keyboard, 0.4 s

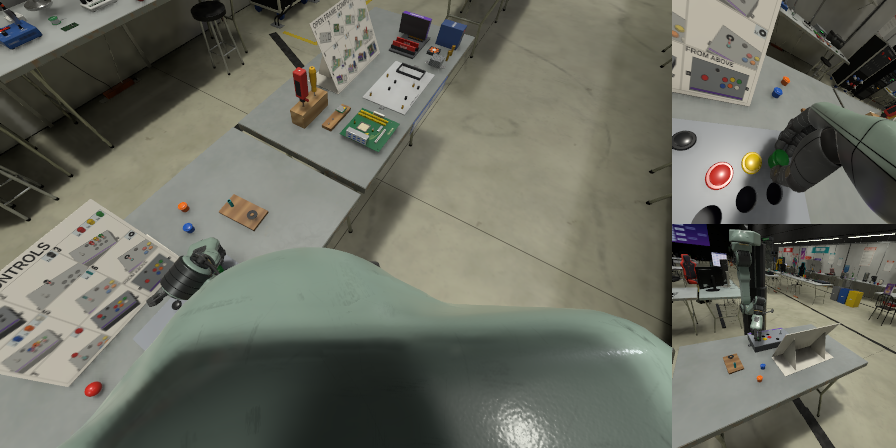R -360 733 228, 3 100 -6, -42 6 91, 25, tips 19 33 149, 31 78 150, 8 78 150, -13 52 67. Base. Camera 1616, 0 89 46, 100 0 0

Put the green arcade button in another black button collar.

> f1 s1 i1 x15 thumb -1 -3 1 index 0 1 0 middle 0 1 1
